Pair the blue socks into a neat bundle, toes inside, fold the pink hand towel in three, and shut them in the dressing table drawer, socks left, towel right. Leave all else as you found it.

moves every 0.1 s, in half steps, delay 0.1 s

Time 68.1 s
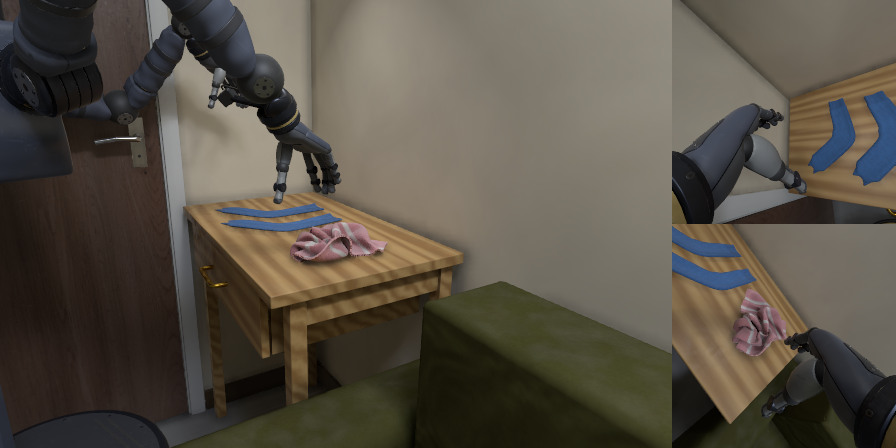C517 R481545449500600500560500580096t515488623i521606624m504606625r487607622l472604602e425443390 L422508569500600500440500420096t515512623i521394624m504394625r487393622l472396602e348510567

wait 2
Li501500500r500511501l500502501
Li502500500m501500500r500542494l502524507
Li502500500m502500500r502563467l506554496
Lr503550448l507561468
Ll505538455
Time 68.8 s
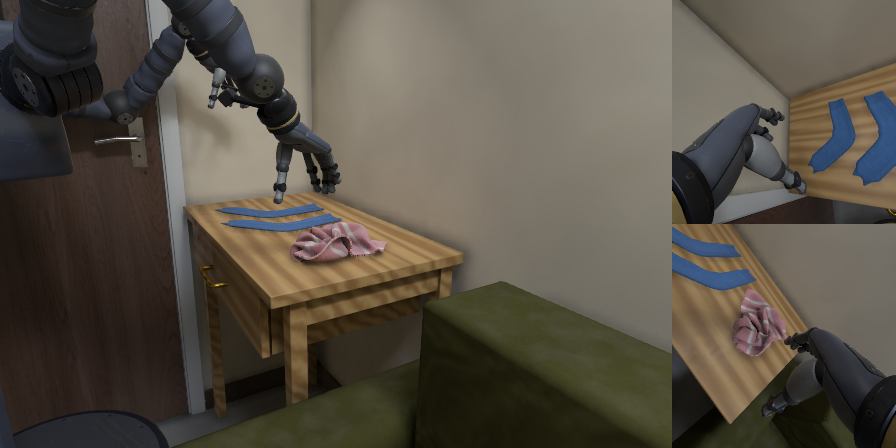C517 R481545449500600500560500580096t515488623i521606624m504606625r487607622l472604602e425443390 L422508569500600500440500420096t515512623i523395624m505394625r488438613l474424609e348510567

Ll501511465
Ll500500486
Lr500499495l501500495
Ll501499497
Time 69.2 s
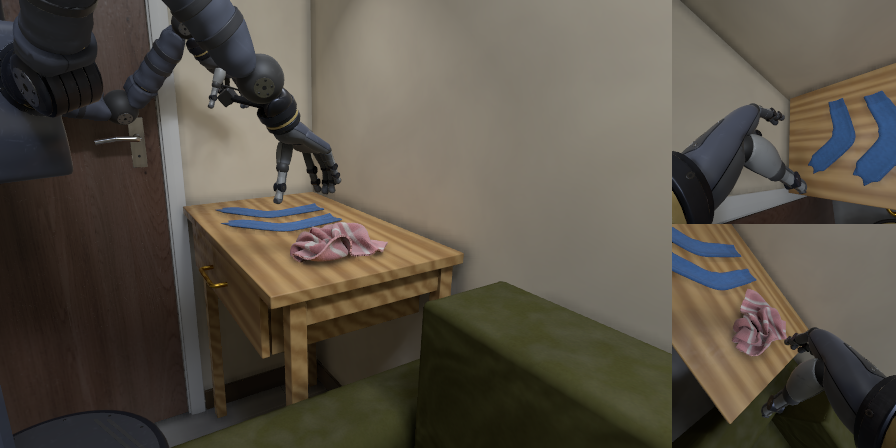C517 R481545449500600500560500580096t515488623i521606624m504606625r487607622l472604602e425443390 L422508569500600500440500420096t515512623i523394624m506394625r490460571l478462563e348510567

Ri501500500r500489501l500498501 Ll500499497
Ri502500500m501500500r500458494l502476507 Lr500500499l500499499
Ri502500500m502500500r502437467l506446496
Rm502500500r503450448l507439468
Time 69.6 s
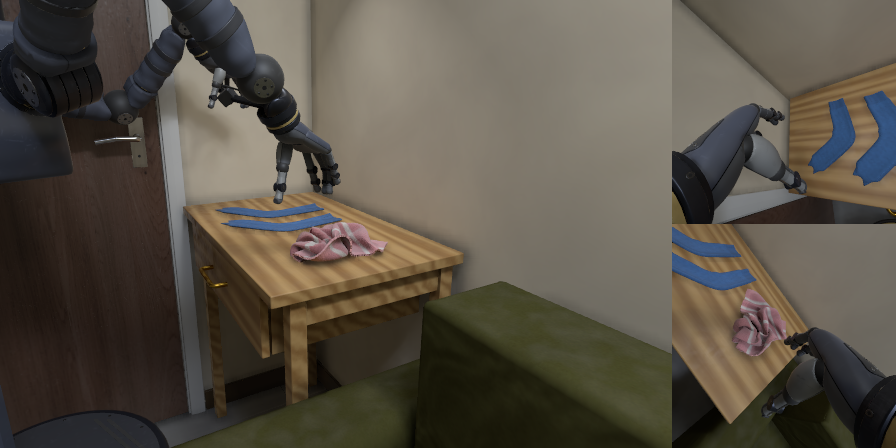C517 R481545449500600500560500580096t515488623i522605624m504606625r487589622l472597606e425443390 L422508569500600500440500420096t515512623i523394624m506394625r490459566l479461560e348510567

Rl505462455
Rl501489465
Rl500500486
Rr500501495l501500495
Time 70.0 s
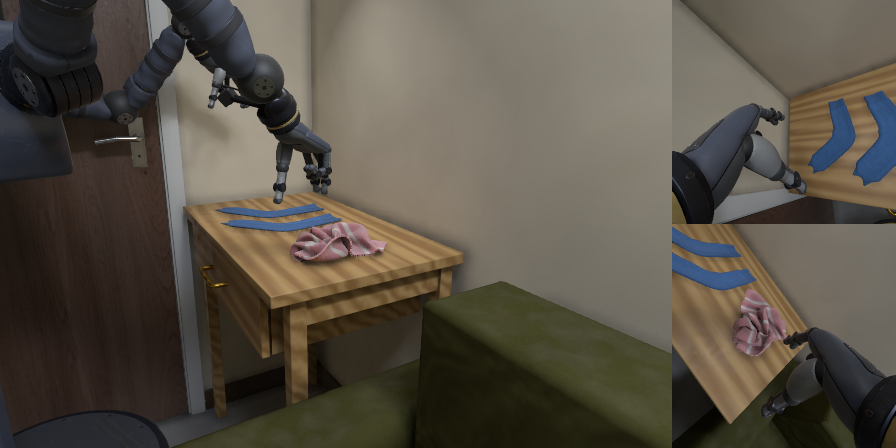C517 R481545449500600500560500580096t515488623i523606624m506606625r490540571l479538566e425443390 L422508569500600500440500420096t515512623i523394624m506394625r490459566l479461560e348510567

Rl501501497 B496500500
Rl500501497 B484500500
Rl500501499 B470500500
B457500501
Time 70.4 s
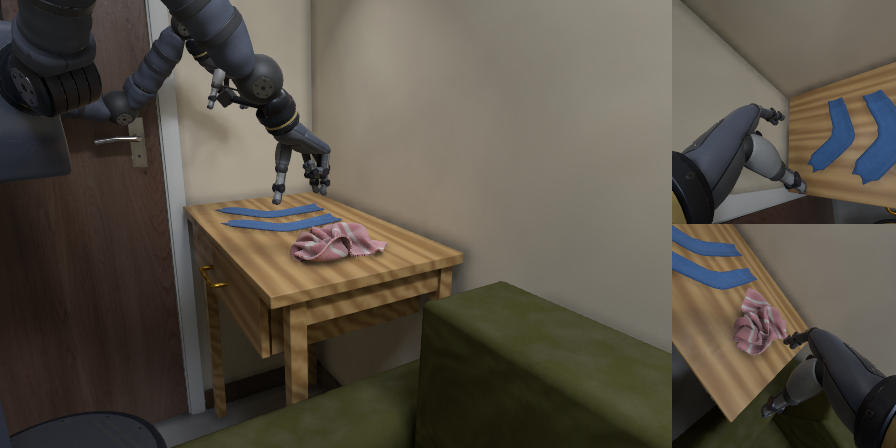C517 R480545448499600499560501580096t515488623i523606624m506606625r490540567l479539560e423443388 L421509568500600499440499420096t515512623i523394624m506394625r490459566l479461560e346510565

B448500501
B444500501
B445500501
B449500501
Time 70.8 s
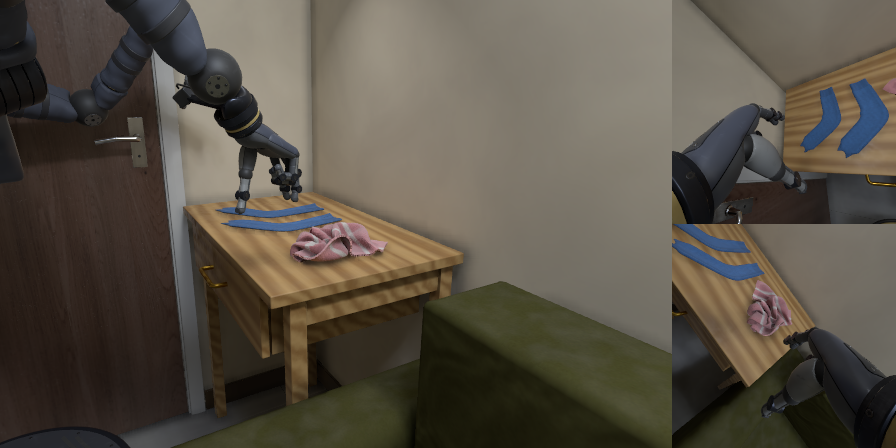C517 R466545430500600500560500580096t515488623i523606624m506606625r490540566l479539560e410443371 L407508549500600500440500420096t515512623i523394624m506394625r490459566l479461560e333510548

B458500500
B471500500
B486500500
B497500495
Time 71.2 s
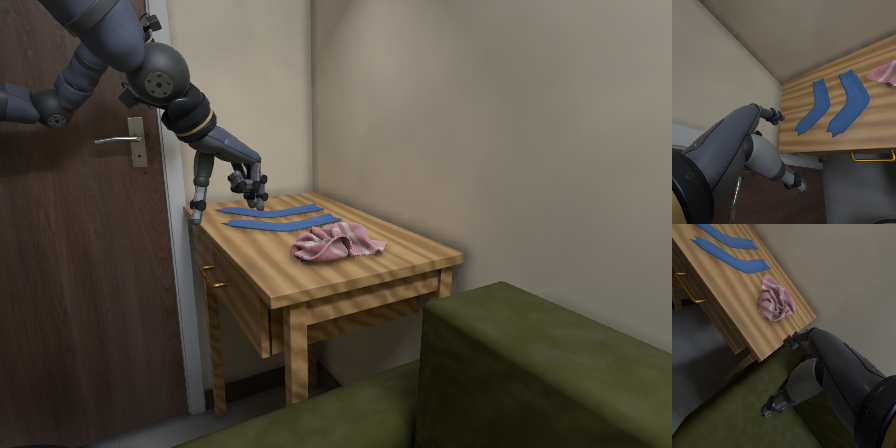C517 R454544414500600500560500580096t515488623i523606624m506606625r490540566l479539560e399443356 L395507534500600500440500420096t515512623i523394624m506394625r490459566l479461560e321510533

B501500483
B501500468
R498498492 L500496493 B501500454
R497498489 B500500443
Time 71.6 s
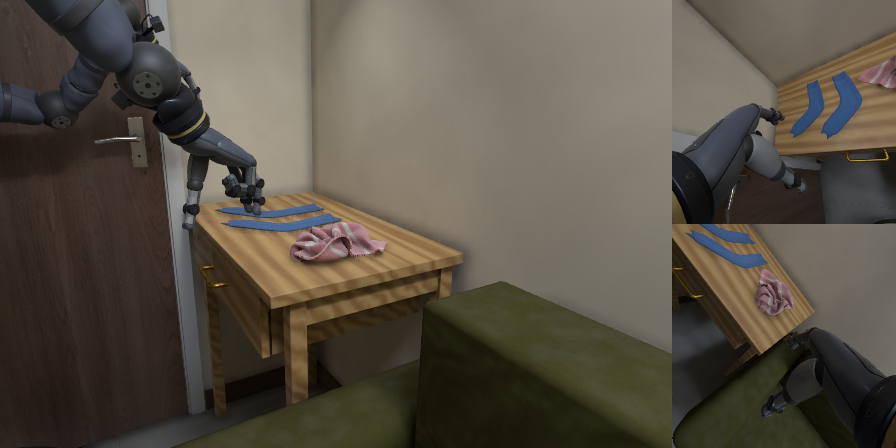C517 R454545408500600499564501577096t515488623i523606624m506606625r490540566l479539560e395443351 L401509531500600499437499423096t515512623i523394624m506394625r490459566l479461560e326510531

L501498494 B500500435
B500500431
B500500430
B500500432
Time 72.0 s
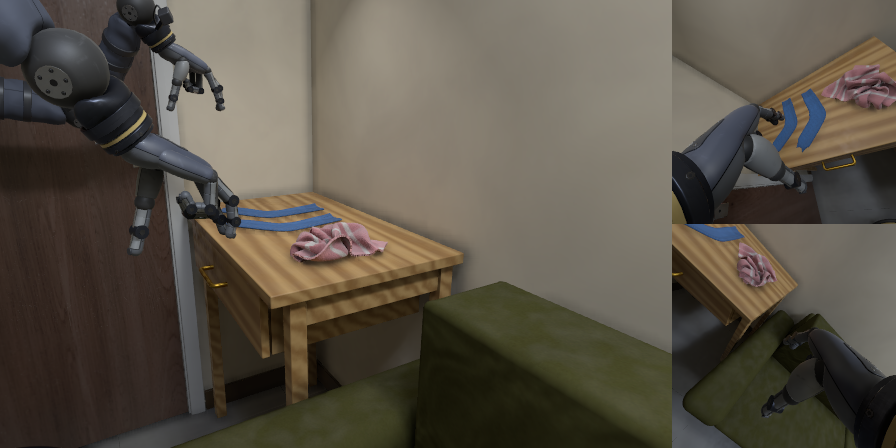C517 R448545378500600500577500563096t515488623i523606624m506606625r490540566l479539560e379443334 L420508508500600500423500436096t515512623i523394624m506394625r490459566l479461560e347510524

B500500437
B500500445
B500500457
L500500504 B500500470
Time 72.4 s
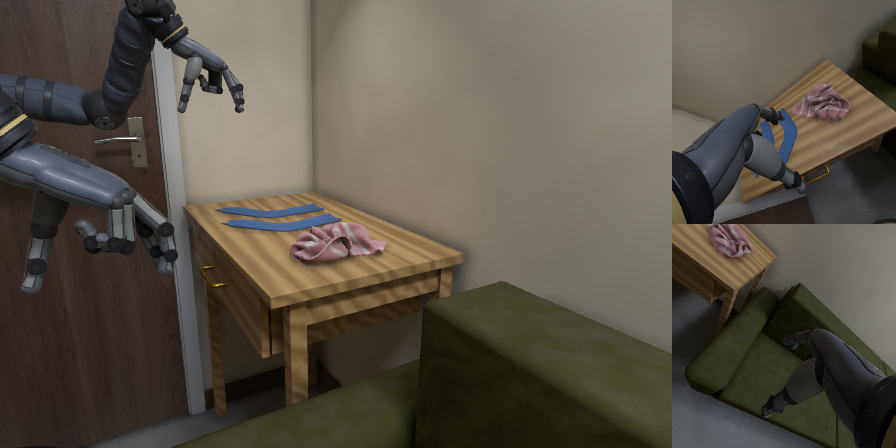C517 R436545350500600500588500547096t515488623i523606624m506606625r490540566l479539560e360443321 L434508483500600500412500453096t515512623i523394624m506394625r490459566l479461560e365510514

B500500485
R501498505 L499500506 B504500497
B515500501
B529500501
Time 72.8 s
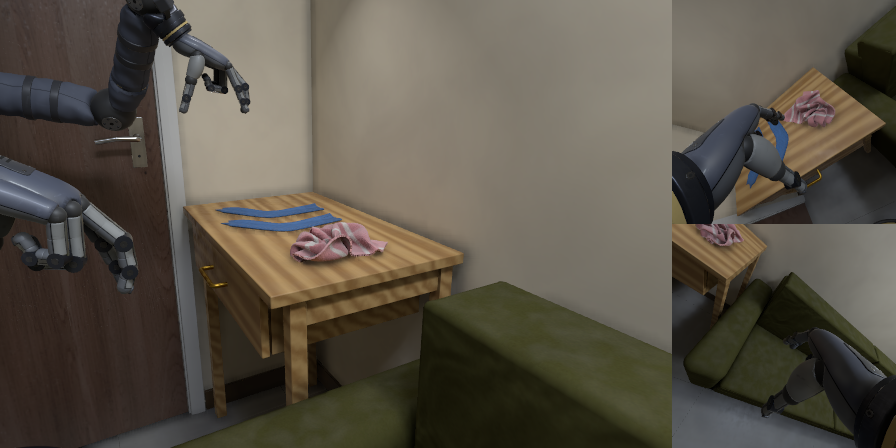C517 R432545343500600500591500542096t515488623i523606624m506606625r490540566l479539560e355443318 L437507476500600500409500458096t515512623i523394624m506394625r490459566l479461560e371510510

R508504502 B542500500
B552500500
B558500500
B558500500
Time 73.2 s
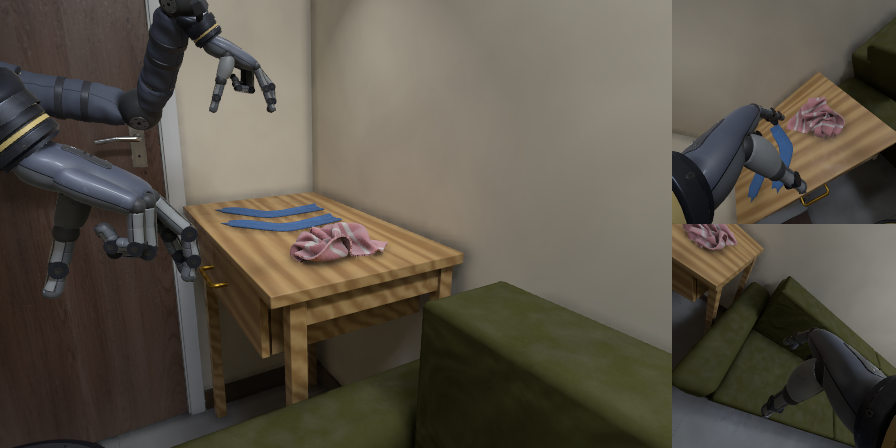C517 R448545351500600500591500542096t515488623i523606624m506606625r490540566l479539560e371443325 L453508484500600500409500458096t515512623i523394624m506394625r490459566l479461560e386510518

B555500499
B548500499
B537500499
B523500500
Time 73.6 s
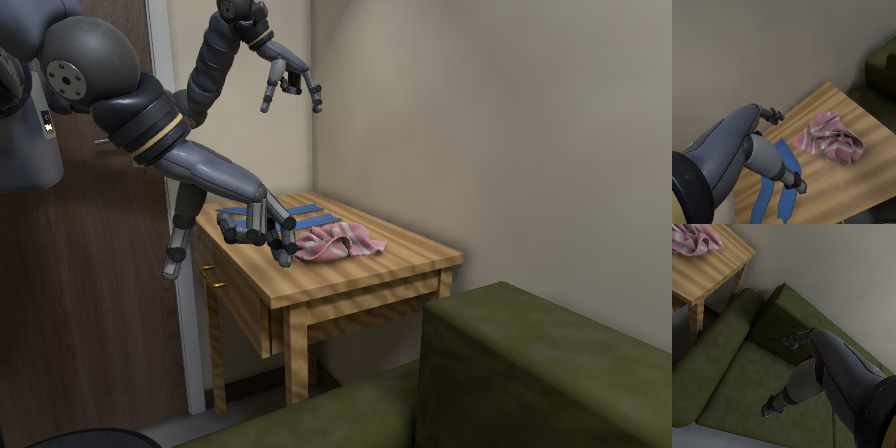C517 R470545361499600500591500542096t515488623i523606624m506606625r490540566l479539560e393443336 L476508495500600500409500458096t515512623i523394624m506394625r490459566l479461560e409510528

B510500500
hold
hold
hold
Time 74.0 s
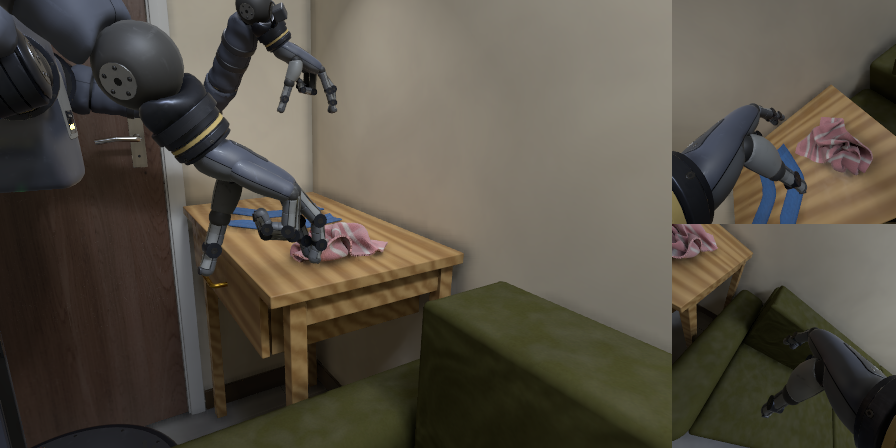C517 R476545364500600500591500542096t515488623i523606624m506606625r490540566l479539560e398443338 L481508497500600500409500458096t515512623i523394624m506394625r490459566l479461560e414510531

hold
hold
hold
hold
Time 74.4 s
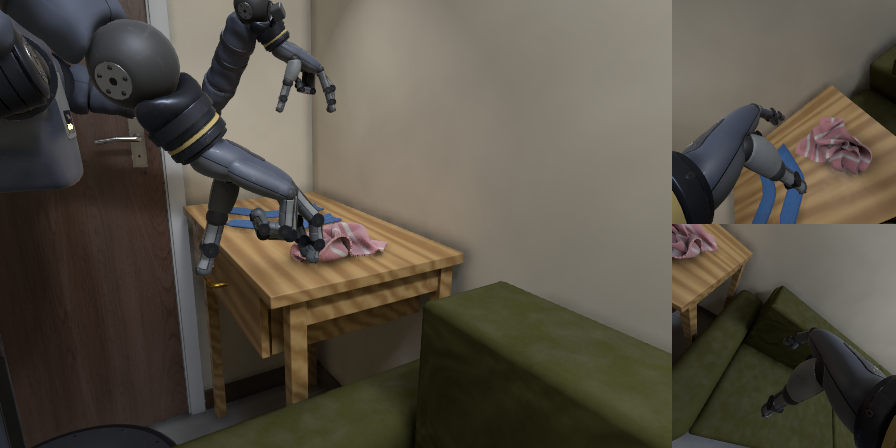C517 R476545364500600500591500542096t515488623i523606624m506606625r490540566l479539560e398443338 L481508497500600500409500458096t515512623i523394624m506394625r490459566l479461560e414510531

Rt500504501i500493501m500496500 L498524511503500495500t500496501i500507501m500504500e488508528
Rt500512501i500485501m500488500 L502554524503500490500t500488501i500515501m500512500e474516555
Ri501486501m500488500 L504580537505500487500i501514501m500512500e461522572
Rt500513500i501489500m500488500 L502594543506500485500t500487500i501511500m500512500e452526576
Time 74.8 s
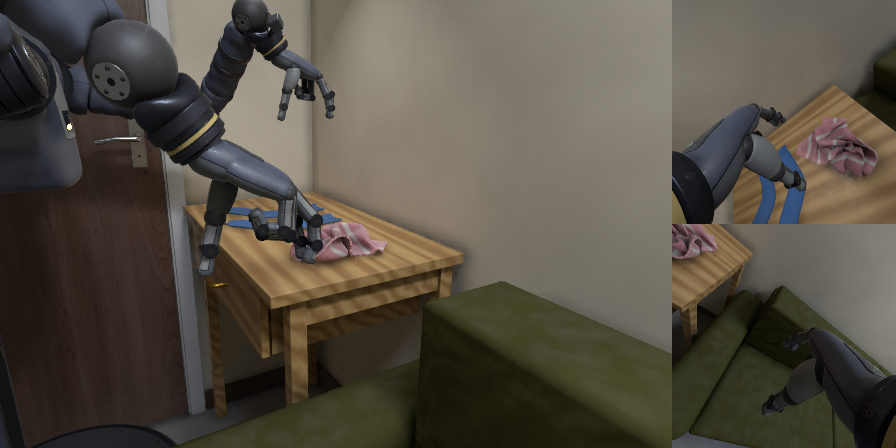C517 R475545363500600500591500542091t515493624i523597626m506601625r490540566l479539560e398443338 L481513499504600502409504458091t515507624i523403626m506399625r490459566l479461560e411512536

Rt500512500i500489500m500488500 L501600545506500485500t500488500i500511500m500512500e448542564
Rt500513500i500489500m500488500 L502598543507500484500t500487500i500510500m500512500e449554546
Rt500513500i500489500m500488500 L503598541507500484500t500494500i500504500m500506500e448558537
Rt500511500i500490500m500488500 L503592539505500484500t500496500i500503500m500505500e450554529
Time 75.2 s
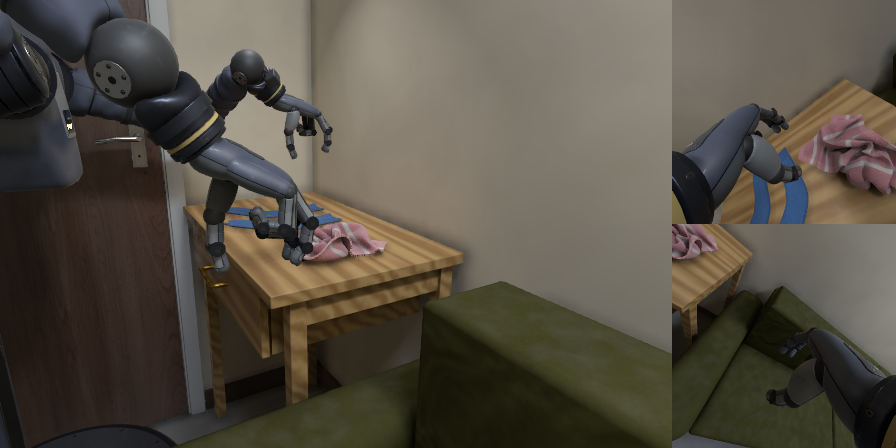C517 R475545364500600500591500542059t515509624i524582626m506585625r490540566l479539560e398443338 L482535509515599508411517458060t515491624i524418626m506415625r490459566l479461560e400521550

Rt500509500i500494500m500495500 L502572532504500489500m500501500e462538521
Rt500502500i500496500m500495500 L501550522505500491500t500491499i499506499m500505499r500500498l500500498
Rt500502500i500499500m500497500 L501524510t500498500i500501500m500501500r500501500l500500499
Ri500498500l500500499 L499508502t500492499i500504499m500505499r500500499l500500499
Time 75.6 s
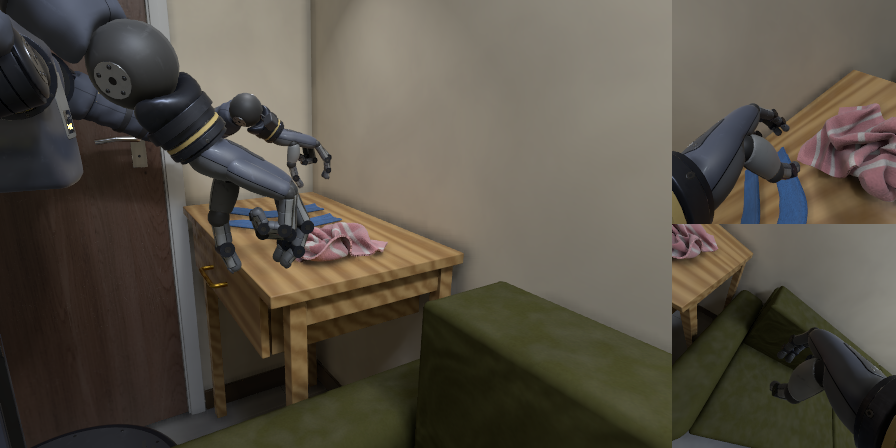C517 R475545364500600500591500542038t515520624i524572626m506575625r490540566l479539560e398443338 L483551516524596512413527459050t515486624i523422625m506419625r490459566l479461560e392530555

Rt500507499i499496499m500496499r500500498l500500498 Lt500503500i500498500m501500500r500500501l500500501
Rt500501500i500499500m500499500r500500499l500500499 Li500498500
Ri500502500r500499500l500500501 Lt500504501m500498501
Rr500500501l500500501 L502498501e496530484
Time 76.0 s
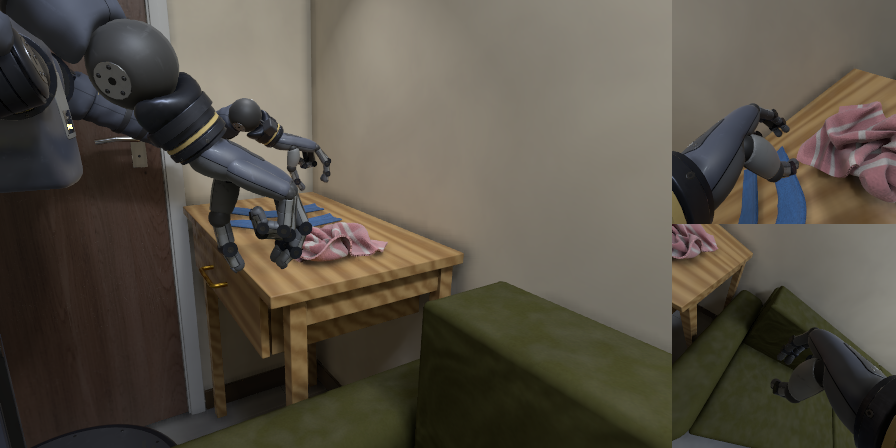C517 R475545364500600500591500542031t515524624i523569625m506571625r490540565l479539559e398443338 L483552516525596512413528459047t515484624i523422625m507422625r490460566l479461559e391530555

Rt500499500 Le491558464
Le489566456
Le489562452
Le489558444
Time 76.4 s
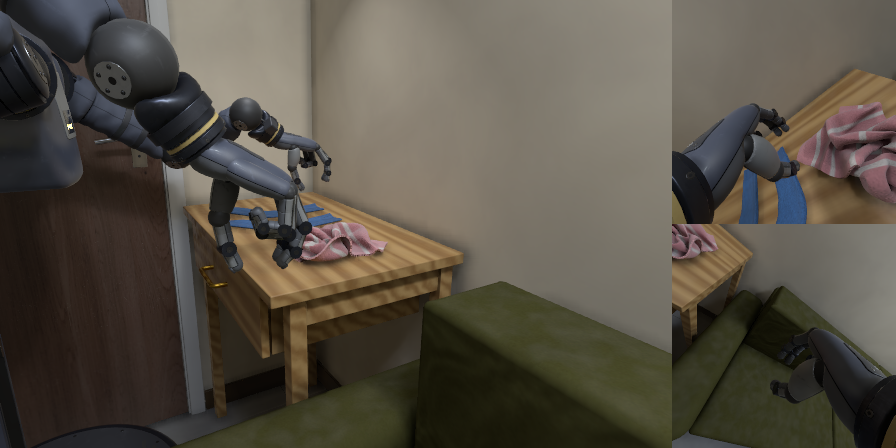C517 R475545364500600500591500542035t515522624i524572625m506571625r490540566l479539560e398443338 L483552516525596512413527459050t515486625i523421625m506420626r490460566l479461560e390540549

Le489554440
Le491552434
Le492542439
hold
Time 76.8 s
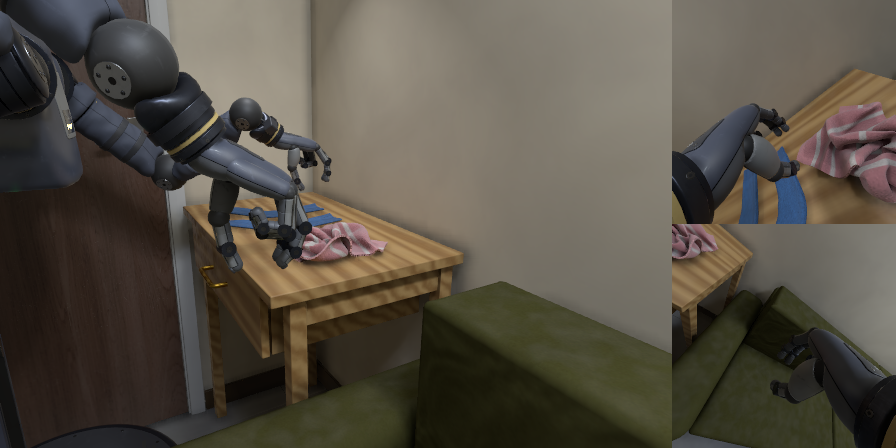C517 R475545364500600500591500542035t515522624i524572625m506571625r490540566l479539560e398443338 L483552517525596512413527459050t515485625i523421625m506420626r490460566l479461560e388552535

hold
hold
hold
R502500501501500498500
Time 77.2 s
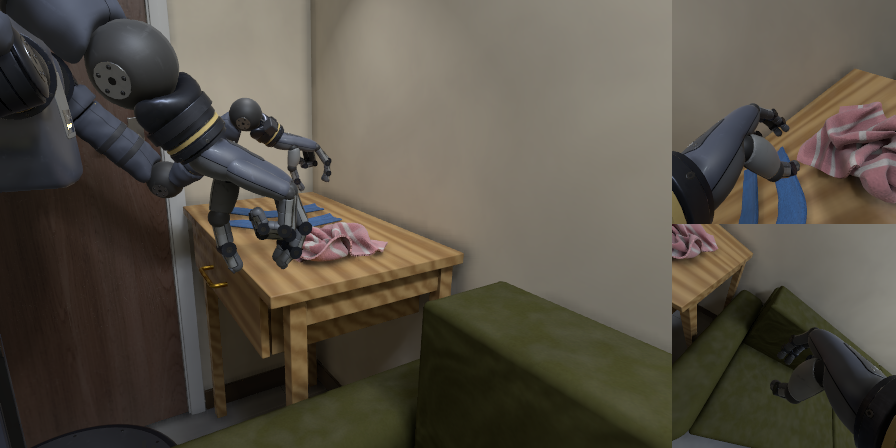C517 R475545364500600500591500542035t515522624i524572625m506571625r490540566l479539560e398443338 L483552517525596512413527459050t515485625i523421625m506421626r490460566l479461560e388554531

R509502508502498497500
R519502516505498491500
R529504522508498486500
R538504530510496483500
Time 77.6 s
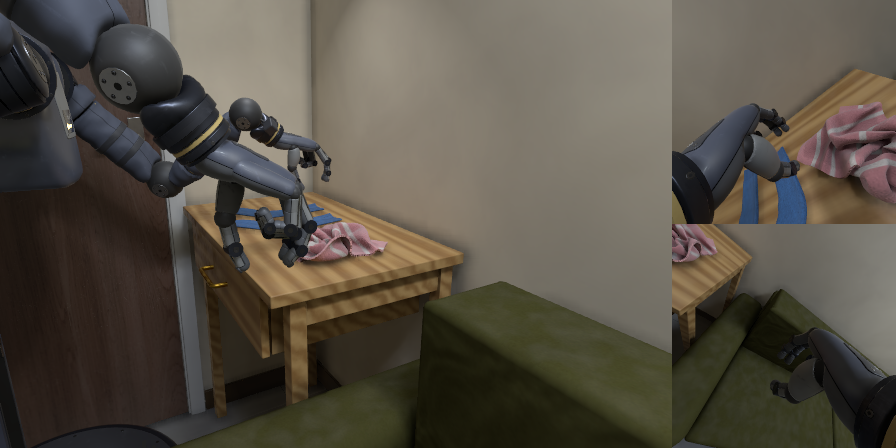C517 R478545365503600502590496543035t515522624i524572625m506571625r490540566l479539560e399445337 L483552516525596512413527459050t515485625i523421625m506421626r490460566l479461560e388554532

R547504538512496479500
R556502543513498475500
R560502547514500473500e528564472
R564502552514502473500e532578470
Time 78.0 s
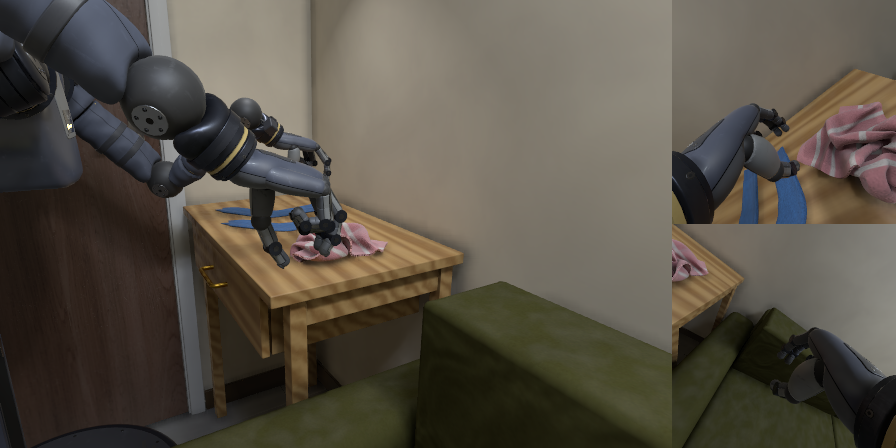C517 R489546374518598511587479544035t515522624i524572625m506571625r490540566l479539560e403455331 L483552516525596512413527459050t515485625i523421625m506421626r490460566l479461560e388554532

R568502554511504474500e537588473
R567502556510506476500e542594481
R564504561511508478500e547598491
R561506566507510484500e550600497
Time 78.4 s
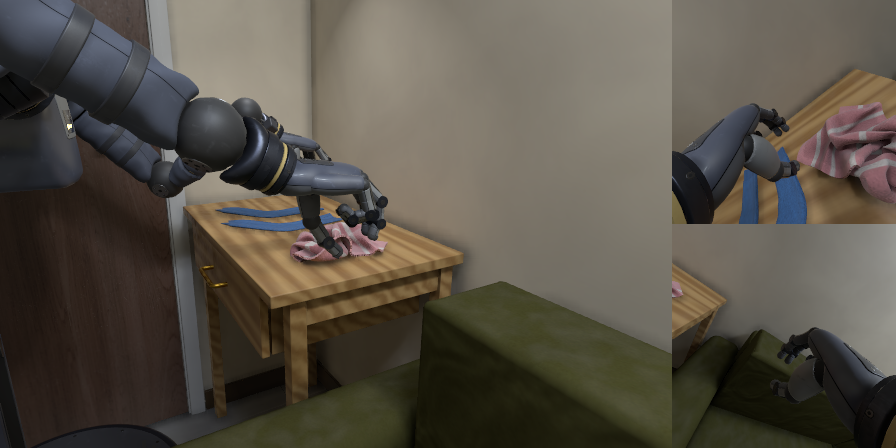C517 R504546386537591519582458538035t515522624i524572625m506571625r490540566l479539560e411473325 L483552516525596512413528459050t515485625i523421625m506421626r490460566l479461560e388554532

R556508570504510489500e557600510
R547512577501508494500
R535518582498506499500
R526516590497504505500e560586540
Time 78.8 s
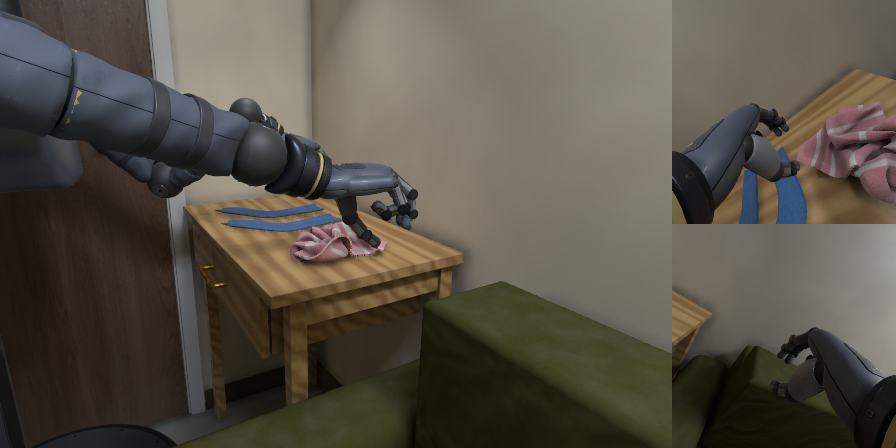C517 R516548402546587520581450531035t515522624i524572625m506571625r490540566l479539560e423495327 L483552516525596512413527459050t515485625i523421625m506421626r490460566l479461560e388555532

R515516593497500510500e559574549
R504516598495496513500e557572557
R494518596491492515500
R486512594491490515500
